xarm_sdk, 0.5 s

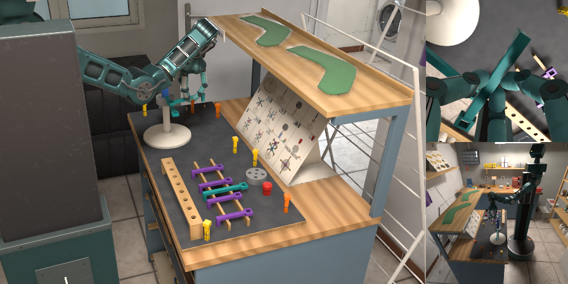R 318 -468 231, 0 2 -100, -96 -28 -1, 12, tips 0 -18 153, 11 6 152, -10 6 152. Base. Camera -940 -52 834, 80 -32 -51, -36 -93 1
arm.set_servo_cartesian([317.8, -467.7, 231.4, -179.6, 1.1, -73.9])
arm.set_gripper_position(67)
arm.move_thumb(0.0, -18.3, 152.6)
arm.move_index(11.0, 6.4, 151.7)
arm.move_middle(-9.9, 5.7, 152.1)
base.move(0.0, 0.0, 0.0)

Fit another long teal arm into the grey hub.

arm.set_servo_cartesian([403.2, -367.3, 252.1, -180.5, 0.2, -86.3])
arm.set_gripper_position(0)
arm.move_thumb(0.0, -10.4, 149.0)
arm.move_index(9.2, 3.2, 150.3)
arm.move_middle(-6.7, 0.1, 150.1)
base.move(0.1, 0.0, 0.0)
